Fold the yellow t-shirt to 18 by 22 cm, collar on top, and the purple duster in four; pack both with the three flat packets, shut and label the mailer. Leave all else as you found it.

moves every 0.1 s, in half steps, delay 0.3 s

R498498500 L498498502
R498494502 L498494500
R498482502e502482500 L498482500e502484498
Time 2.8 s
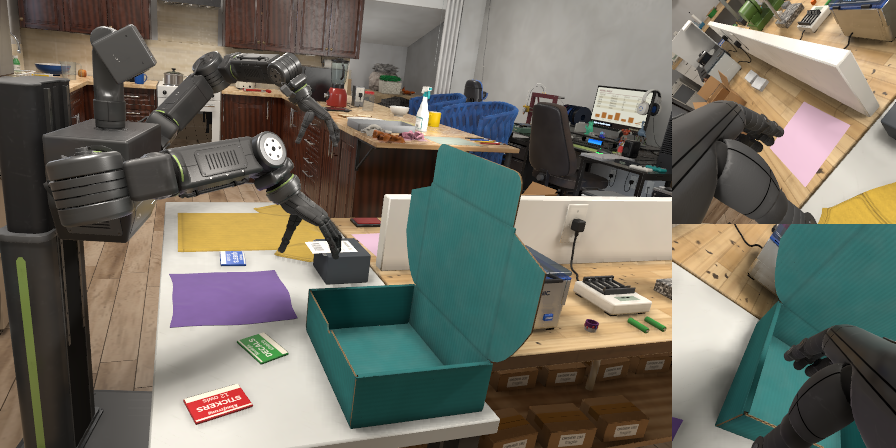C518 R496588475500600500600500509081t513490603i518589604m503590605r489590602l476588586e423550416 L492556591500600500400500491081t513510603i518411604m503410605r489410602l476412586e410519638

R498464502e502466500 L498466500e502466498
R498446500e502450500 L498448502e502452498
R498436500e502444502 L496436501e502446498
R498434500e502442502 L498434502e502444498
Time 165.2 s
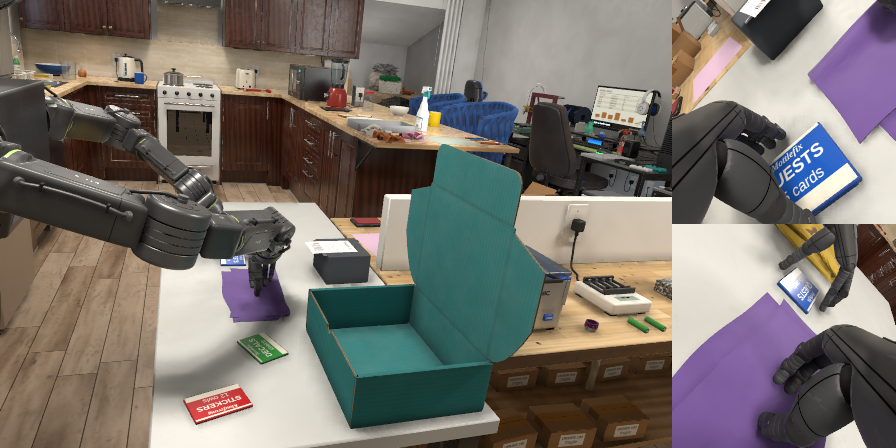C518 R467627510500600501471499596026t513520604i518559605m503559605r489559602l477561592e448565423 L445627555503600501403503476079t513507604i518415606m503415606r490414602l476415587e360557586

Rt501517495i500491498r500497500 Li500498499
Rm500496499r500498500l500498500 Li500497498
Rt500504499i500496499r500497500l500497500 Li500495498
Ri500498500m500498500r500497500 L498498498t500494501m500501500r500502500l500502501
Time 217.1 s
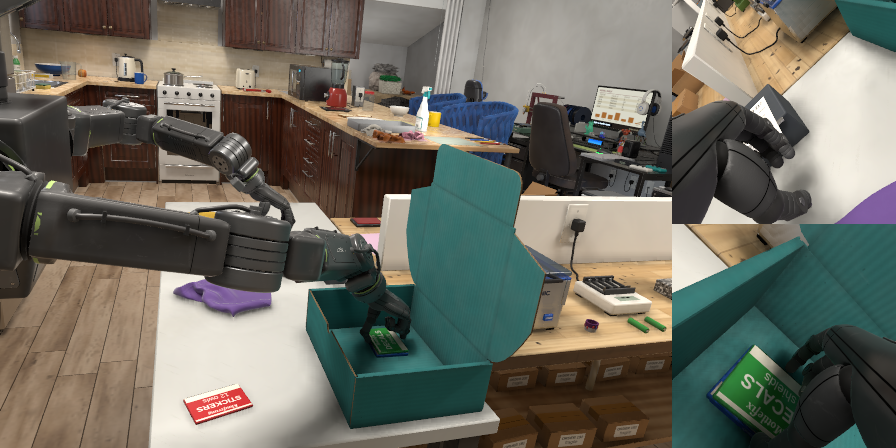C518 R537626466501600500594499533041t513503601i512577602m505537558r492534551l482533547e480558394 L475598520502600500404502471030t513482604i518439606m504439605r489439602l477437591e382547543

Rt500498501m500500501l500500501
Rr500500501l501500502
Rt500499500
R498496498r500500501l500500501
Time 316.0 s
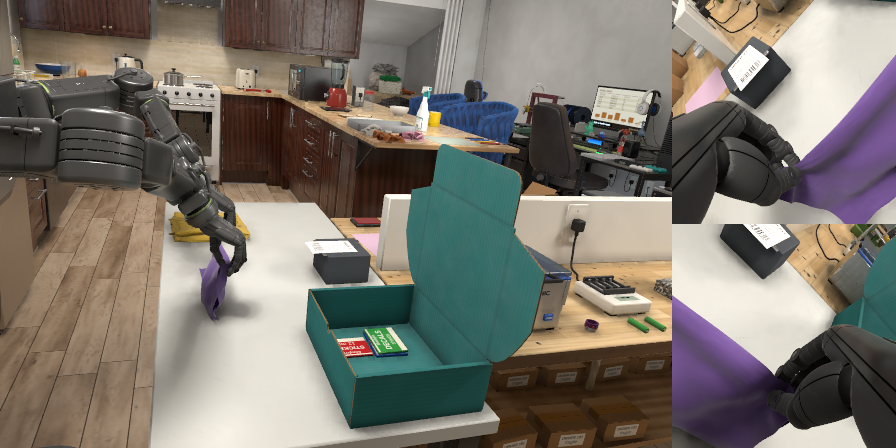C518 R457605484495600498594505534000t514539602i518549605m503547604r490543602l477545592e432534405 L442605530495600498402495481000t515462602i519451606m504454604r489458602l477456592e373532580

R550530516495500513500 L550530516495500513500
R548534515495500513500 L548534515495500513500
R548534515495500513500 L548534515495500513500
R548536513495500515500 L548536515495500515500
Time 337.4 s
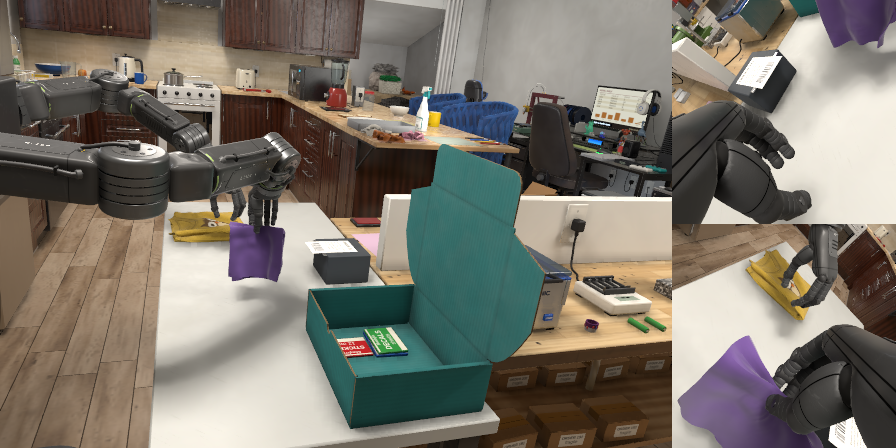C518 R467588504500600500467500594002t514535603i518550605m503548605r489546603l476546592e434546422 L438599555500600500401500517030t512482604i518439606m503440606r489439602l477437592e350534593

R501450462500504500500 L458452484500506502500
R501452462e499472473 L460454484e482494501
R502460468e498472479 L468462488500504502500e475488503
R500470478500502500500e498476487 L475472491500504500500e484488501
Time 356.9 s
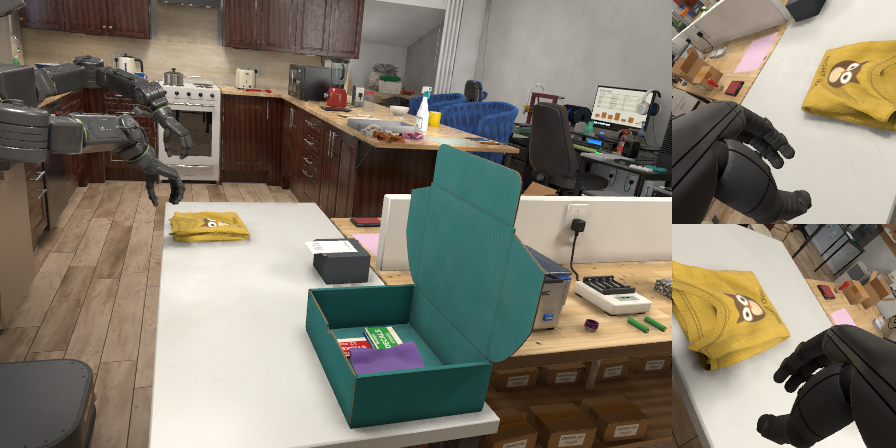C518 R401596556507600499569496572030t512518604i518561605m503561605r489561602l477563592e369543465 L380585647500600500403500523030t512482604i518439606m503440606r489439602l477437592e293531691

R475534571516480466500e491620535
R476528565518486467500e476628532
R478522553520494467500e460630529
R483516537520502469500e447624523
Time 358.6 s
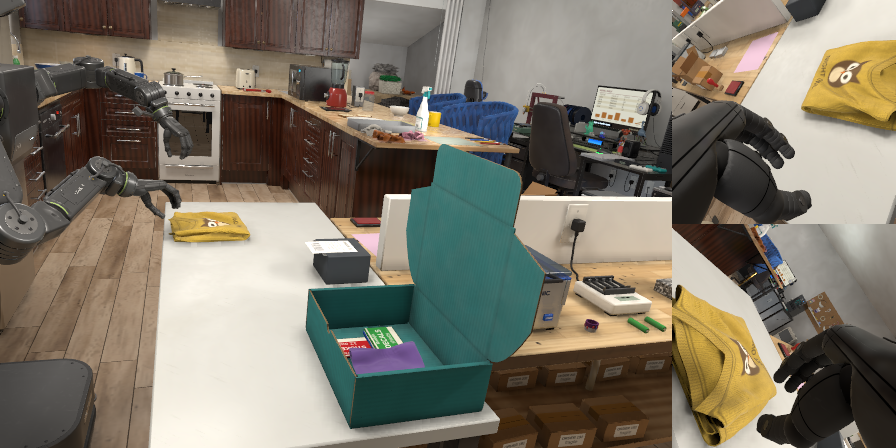C518 R396608576552584516552454572030t512518604i518561605m503561605r489561602l477563592e353594478 L380585647500600500403500523030t512482604i518439606m503440606r489439602l477437592e293532692

L506522481511510498500e527510495
L510534469517514497500e538522495
L512544457519518495500e546532492
L515552444522522492500e557548488
L515558430520526490500e562562485
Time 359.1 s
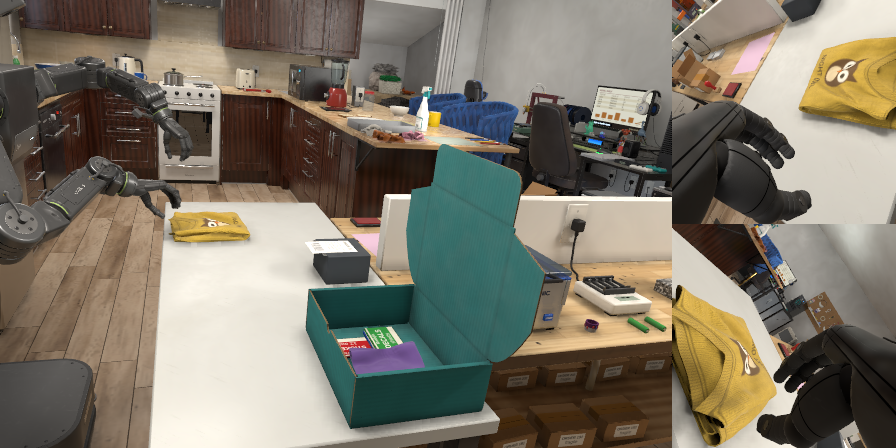C518 R396608576552584516552454572030t512518604i518561605m503561605r489561602l477563592e353594478 L381588645500600504404499527030t512482604i518439606m503440606r489439602l477437592e297533691

Re498498500 L518562414517528483500e563580481
R498500500 L517560399514526478500e559596477
L517556389509524473500e553616469
L514546383502518468500e542632459
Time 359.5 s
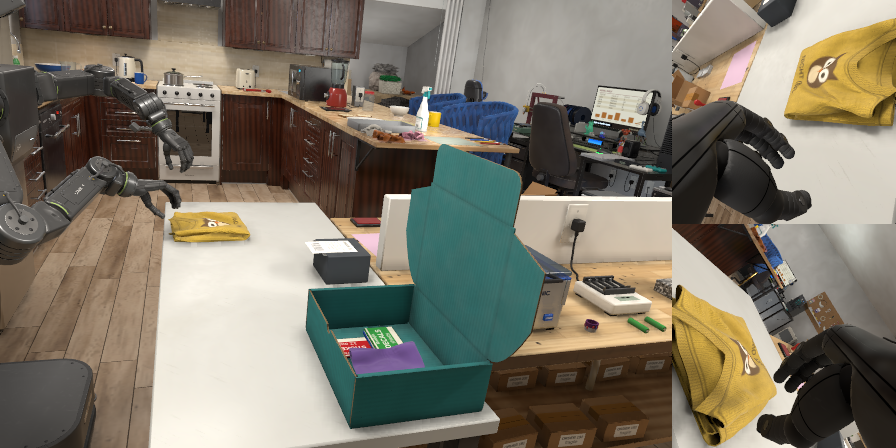C518 R396608576552584516552454572030t512518604i518561605m503561605r489561602l477563592e353595478 L383595638505599514407499537030t512482604i518439606m503440606r489439602l477437592e304539690

L510536382494512464500e525644454
L507524389487502463500e506654444
L504512405481492462500e487654437
L500502427476482463500e468650431
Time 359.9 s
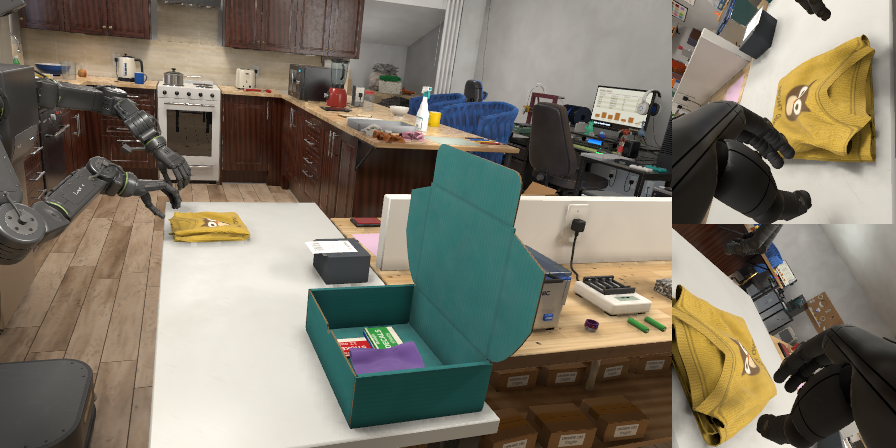C518 R396608576552584516552454572030t512518604i518561605m503561605r489561602l477563592e353595478 L387605619522596518414510550030t512482604i518439606m503440606r489439602l477437592e314561683

L497496451476472465500e453642426
L494496477475464469500e439630423
L491498502479458474500e429616424
L486500520482456478500e424598427
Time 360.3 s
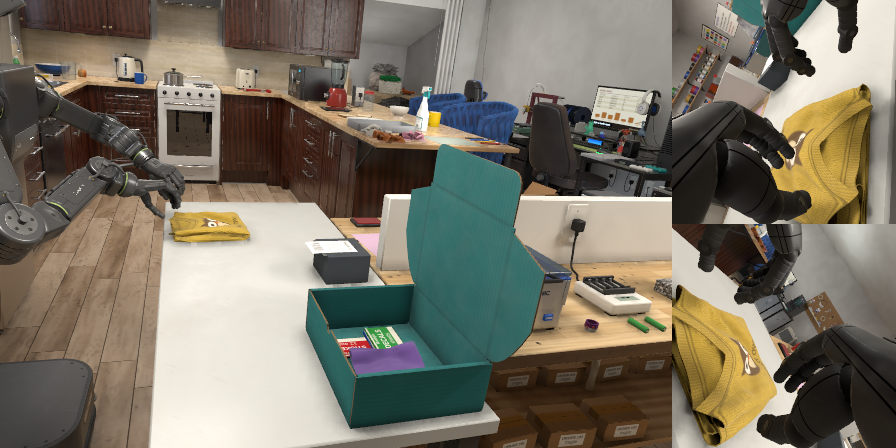C518 R396608576552584516552454572030t512518604i518561605m503561605r489561602l477563592e353595478 L389607604540591510416532545030t512482604i518439606m503440606r489439602l477437592e311586672

L482504533485456485500e427580433
L480506539488460490500e432562440
L480508539491464492500e442546450
L484508532495472495500e456532463
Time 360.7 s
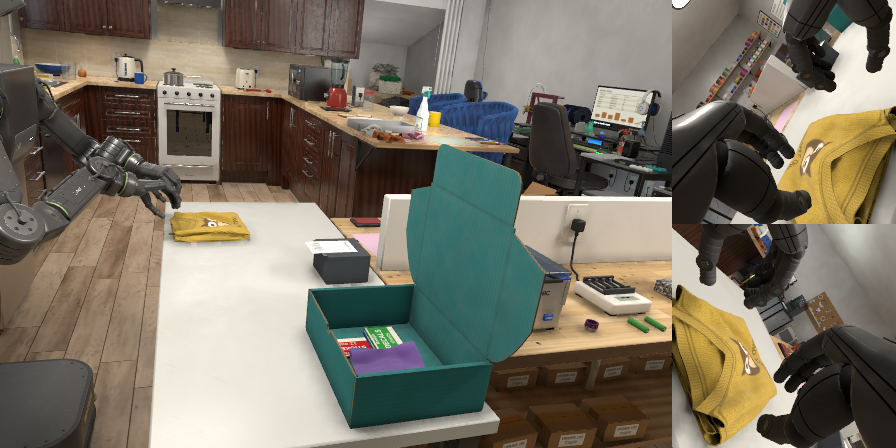C518 R396608576552584516552454572030t512518604i518561605m503561605r489561602l477563592e353595478 L388607603550586509415547524030t512482604i518439606m503440606r489439602l477437592e303600663

L488506520497482495500e472520476
hold
hold
L498500502
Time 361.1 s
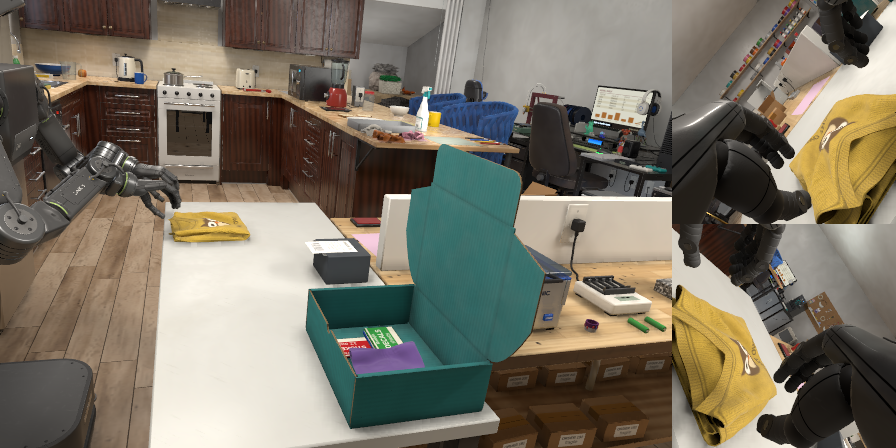C518 R396608576552584516552454572030t512518604i518561605m503561605r489561602l477563592e353594478 L385608609552584514415552503030t512482604i518439606m503440606r489439602l477437592e293608655

hold
hold
R498500500
R500504500t500495500i500504500m500504500r500504500l500504500 L498504498t500504500i500496500m500495500r500496500l500496500
R500510500t500497500i500502500m500502500r500502500l500502500 L500510498t500502500i500498500m500497500r500498500l500498500
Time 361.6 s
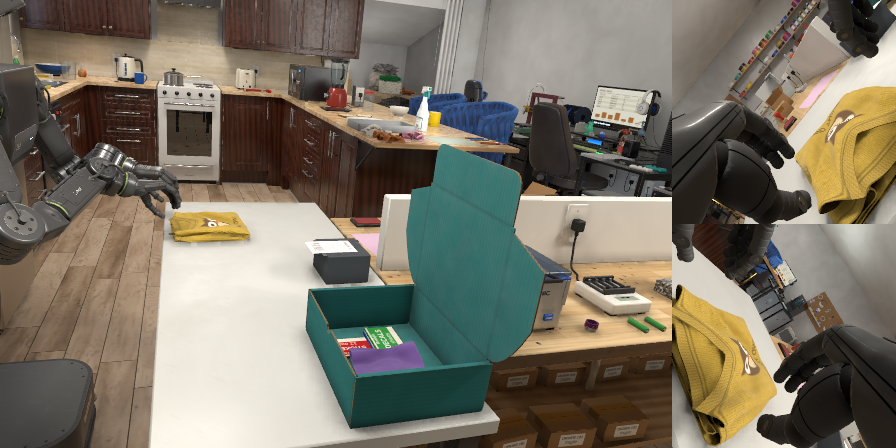C518 R396608576552584516552454572030t512518604i518561605m503561605r489561602l477563592e353595478 L385608610552584516415553499030t512482604i518439606m503440606r489439602l477437592e291609654

R500514500t500493500i500507500m500507500r500507500l500507500 L501514496t500507500i500493500m500493500r500493500l500493500
R500516500t500498500i500502500m500502500r500502500l500502500 L501516496t500502500i500499500m500499500r500498500l500498500
R500516500t501494500i500507500m500507500r500506500l500506500 L499516496t500507500i500494500m500494500r500494500l500494500
R500516500t501498500i500501500m500501500r500501500l500502500 L498518498t500502500i500499500m500499500r500499500l500499500
R500516500t500493500i500507500m500507500r500507500l500506499 L498518498t500507500i500493500m500493500r500494500l500494500
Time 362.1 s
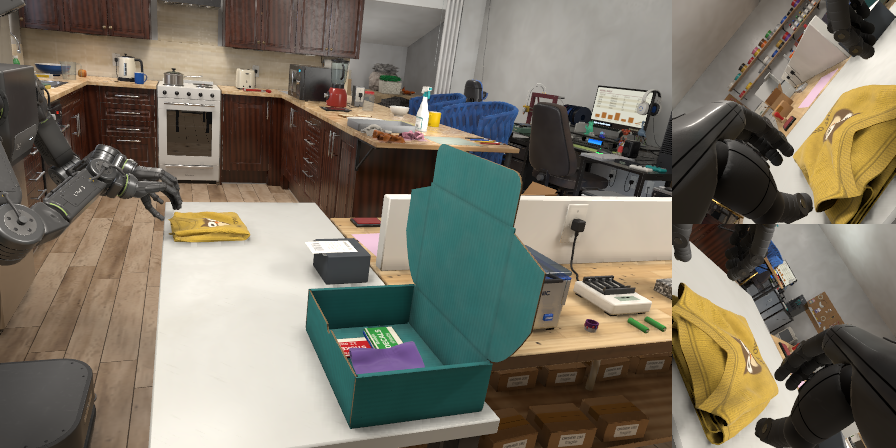C518 R397609576552584516552454572037t512515604i518564605m503564605r489564602l477566592e353595478 L385610610552584516415553499036t512485605i518436606m503436606r489436602l477434592e290610653

R500516498t500498500i500501500m500501500r500502500l501501499 L498518500t500502500i500499500m500499500r500498500l500499500
R500516498t500493500i500507500m500507500r500507500l501503500 L498516500t500506500i500494500m500494500r500493500l500495499
R498516498t500498500i500502500m500502500r500502500l500502500 L498516500t500502500i500498500m500498500r500498500l500499500
R498516498t500493500i500507500m500507500r500507500l500506499 L498516500t500507500i500493500m500493500r500493500l500493498
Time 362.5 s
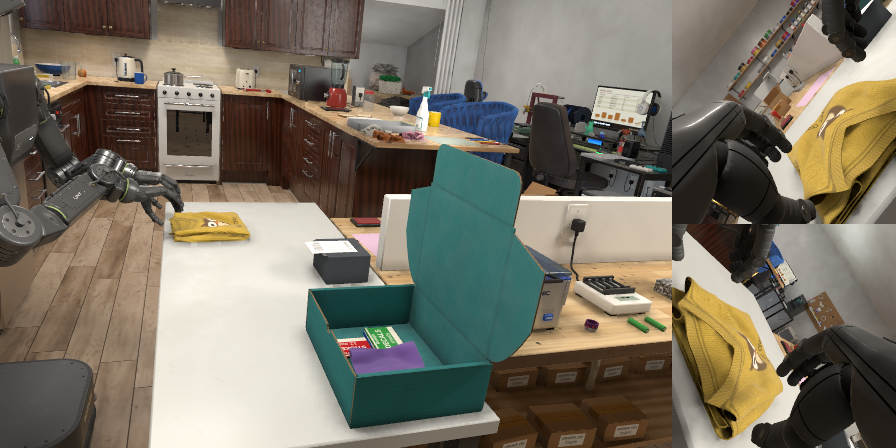C518 R397612576552584516552454572049t513509605i518570605m503570605r489571603l476573592e351596478 L385613609552584516415553499048t512491605i518430606m503430606r489430603l477427592e289610652

R498516498t500498500i500502500m500502500r500502500l500503499 L498518500t500503500i500498500m500498500r500498500l500498500
R498516498t500493500i500507500m500507500r500507500l500507497 L498518500t500507500i500493500m500493500r500493500l500494498
R498516498t500497500i500503500m500503500r500503500l500504499 L498518500t501503500i500497500m500497500r500497500l500498499
R498518498t500492500i500508500m500508500r500508500l500507497 L498516502t501508500i500492500m500492500r500492499l500494497
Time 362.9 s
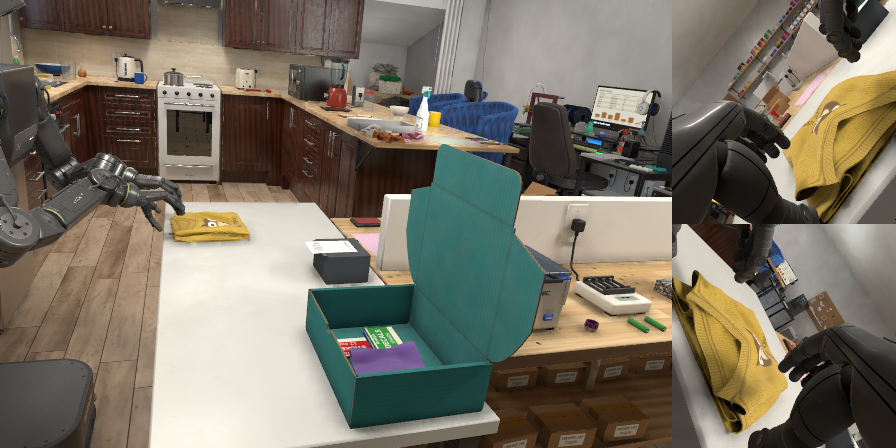C518 R397615575552584516552454572057t512505605i518574605m503574605r489575603l477575592e350596477 L385616609552584516415553499056t512495605i518426606m503426606r489426603l477424591e288611652

R498518498t500497500i500503500m500503500r500503499l499503499 L498516502t500503500i500497500m500496500r500497499l500497499
R498516498t500494499i500506499m500507499r500506499l499505497 L498516502t500507499i500494499m500493499r501493500l500494497
R499516496 L496518501t500504499l499495497
R499516496t500495499i500505499m500505500r500505500l500504498 L496518501t500505499i500495499m500495500r500495500l499495497
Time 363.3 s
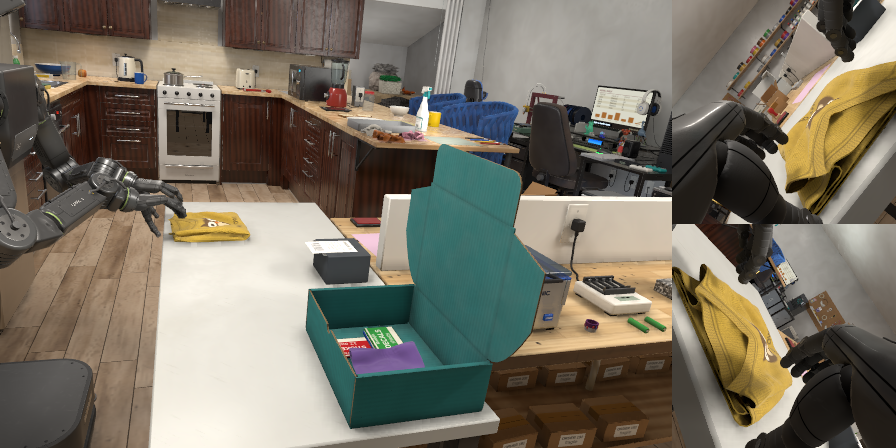C518 R397618575552584516552454572073t512497605i518583606m503582606r489583603l477582589e349597477 L385619609552584516415553499072t513503605i518418606m503419606r489418602l477420590e286611652

R499516496 L496516501r500497500
R498512498 L498510502m500498500
Lt500501500r500499500l500499500
hold
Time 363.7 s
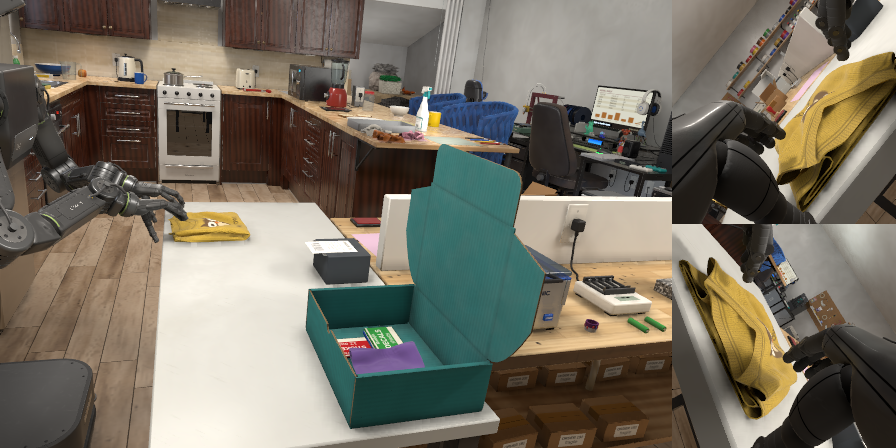C518 R397621574552584516552454572081t512492604i518587605m503587605r489587602l477584588e348598476 L385622610552584516415553499081t513508604i518414605m503413605r490413602l477415587e285611652

hold
L498500500
hold
hold
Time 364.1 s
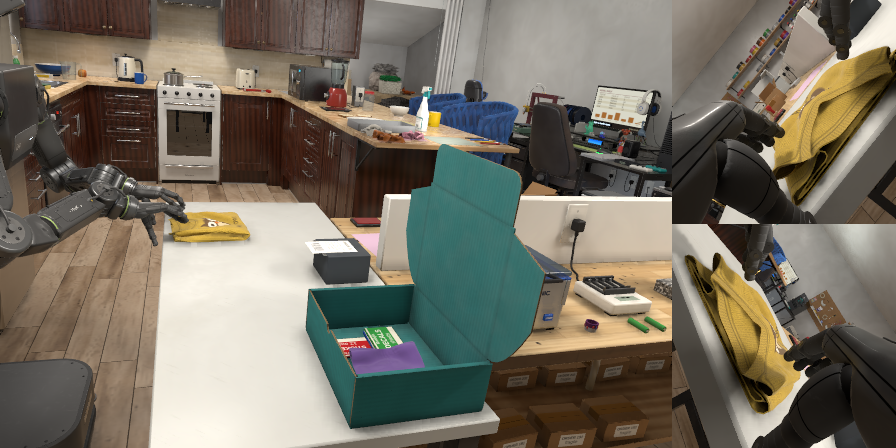C518 R397622574552584516552454572081t512491604i518589604m503588605r489589602l476587586e347598476 L385623610552584516415553499081t513510603i518412605m503411605r490411602l476412586e285611651

R500502500 L498504500
R500508500 L500508500
R500514500 L500516500
R500520500 L500520500
R500524502 L500524500
R500526502 L500524502
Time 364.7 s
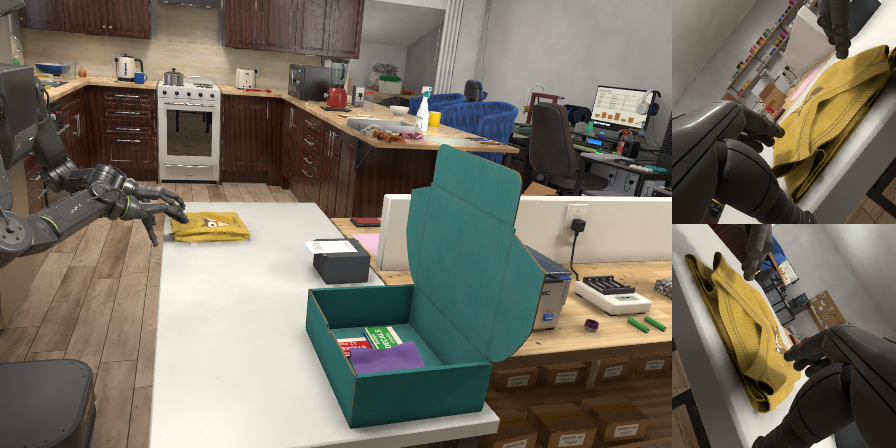C518 R397623574552584516552454572081t512491604i518589604m503588605r489589602l476587586e347598476 L385624610552584516415553499081t513510603i518412605m503411605r490411602l476413586e284611651

R498526500 L500526502e498500500
R498526500 L498526500e498500500
R496524497500500498500 L494524499
R490522498501500496500 L491522496500500498500
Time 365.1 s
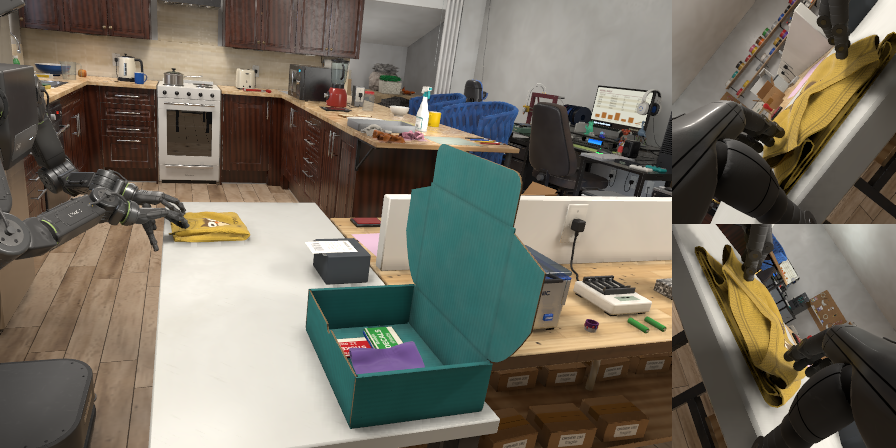C518 R398627574552584516552454572081t512491604i518589604m503588605r489589602l476587586e345600477 L385628610552584516415553499081t513510603i518412605m503411605r490411602l476413586e283612650

R483514495501500492500e483506495 L485516495503500494500
R477510494504500491500 L477512494504500491500
R473508493505500487500 L473508493505500485500
R473506493505500483500 L473508493505500483500
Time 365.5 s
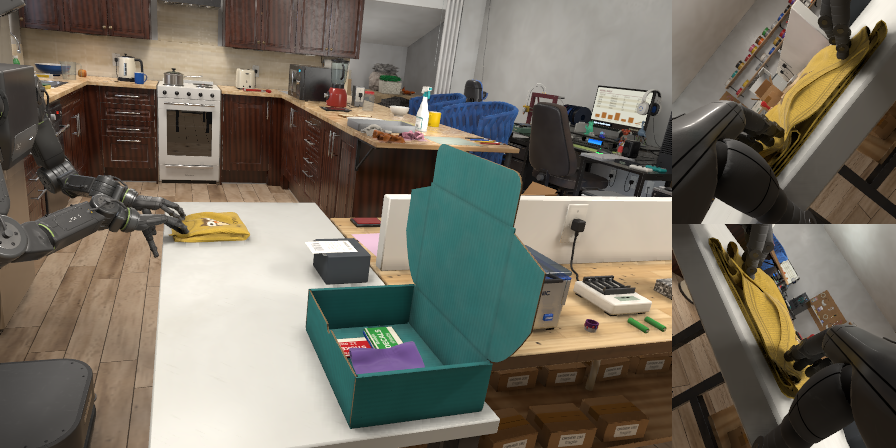C518 R397631574553583516552453571081t512491604i518589604m503588605r489589602l476587586e342601477 L384632610553583516416554499081t513510603i518411604m503411605r490411602l476413586e282612650

R473506491506500481500i500499500m501500500 L473508493506500481500
R473506491506500481500 L473508493506500481500
R473506491506500481500 L473508491506500481500
R473506493506500481500 L475508491506500481500
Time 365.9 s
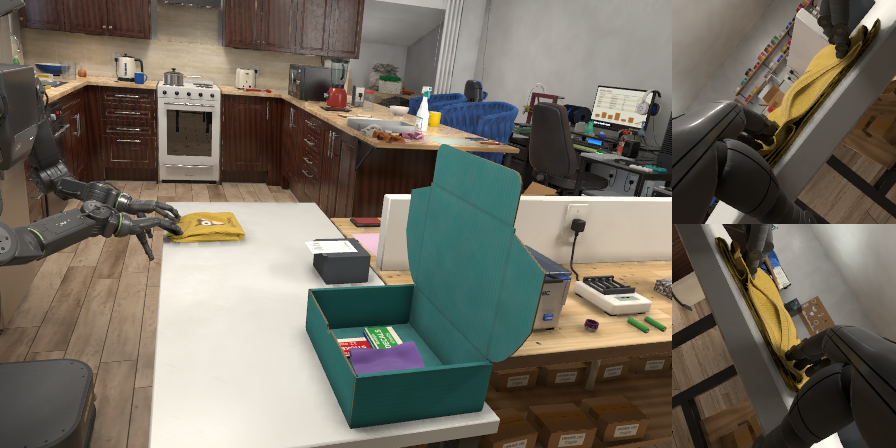C518 R393632573559578518548447570081t512491604i518589604m503589605r489589602l476587586e336603475 L381634609559578518420560501081t513510603i518411604m503411605r490411602l476413586e276613648

R477506494506500481500i500499501 L477508492506500481500
R481506494505500483500 L481506494505500483500i499502501
R484506497505500487500i500498501 L485506495505500487500
R486504497502500490500 L489504496504500491500
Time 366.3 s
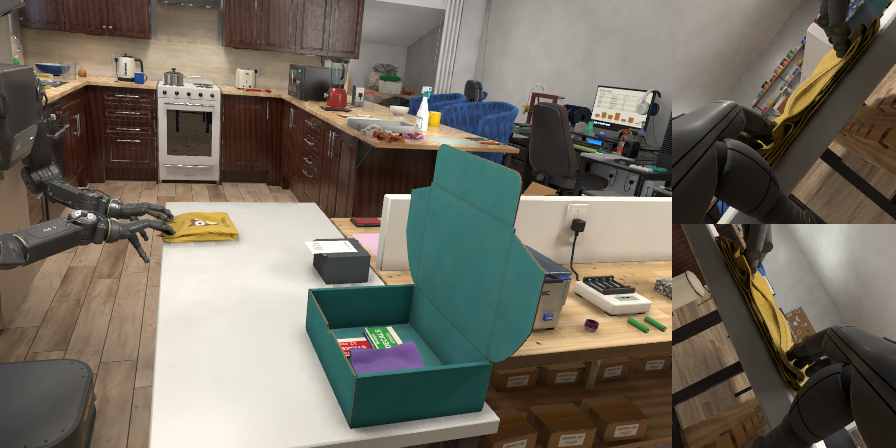C518 R390633572567571521542440568081t512491604i518589604m504589605r489589602l476587586e329605475 L377635608568571521427569503081t513510603i518411604m503411605r490411602l476413586e270613646

R490502498501500494500 L493502497
hold
hold
Li501502501
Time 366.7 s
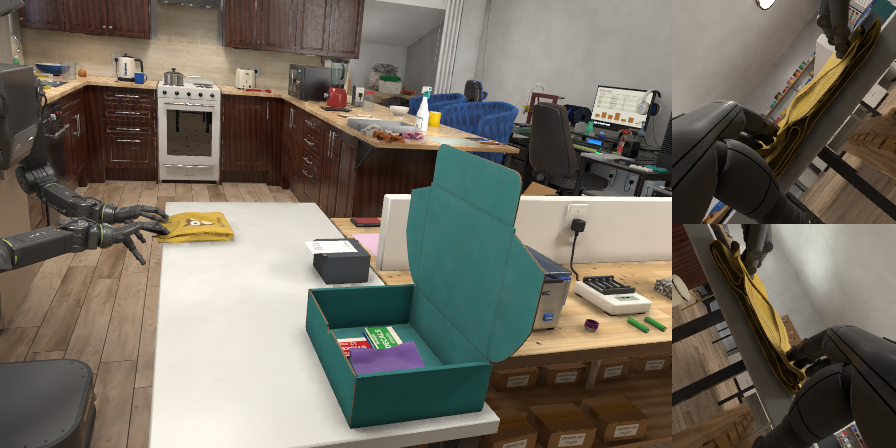C518 R387634571573565522537436567081t512491604i517588605m504589605r489589602l476587586e324606475 L375635607573565522433574505081t513510603i517412604m503411605r490411602l476413586e268613645

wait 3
Ri501499500
L500500502
Li500501500
hold
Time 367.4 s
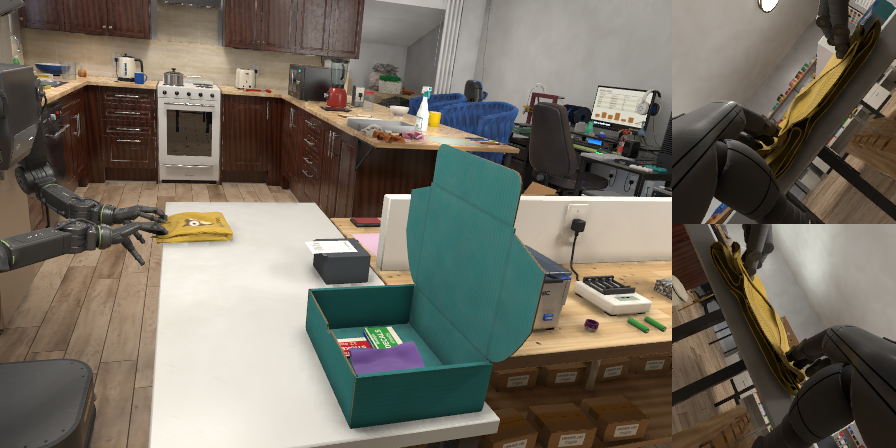C518 R387634571573564523537435567081t512491604i517588605m504589605r489589602l476587586e324607475 L375635607573564523433574505081t513510603i518412605m503411605r490411602l476413586e268613645

Ri500502499
hold
Ri500503499 Li500499500
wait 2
Ri501502499
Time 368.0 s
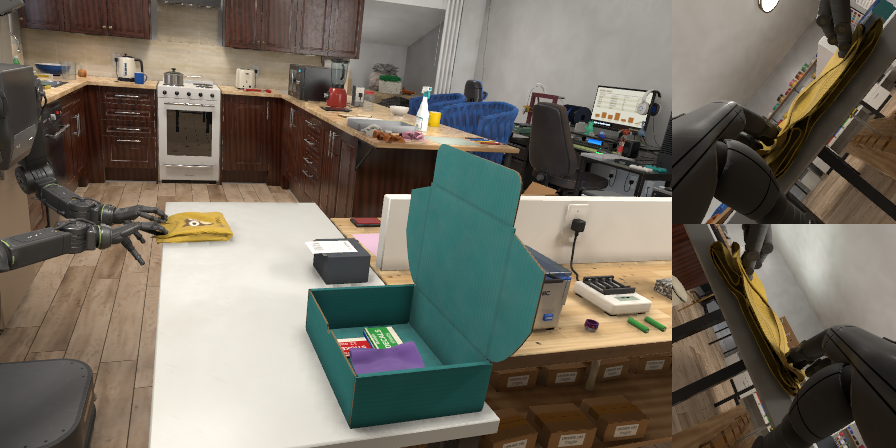C518 R387634571573564523537435567081t512491604i518586605m504589605r489589602l476587586e324606475 L375635607573564523433574505081t513510603i518413605m503411605r490411602l476413586e268613645

hold
hold
hold
Ri500503499
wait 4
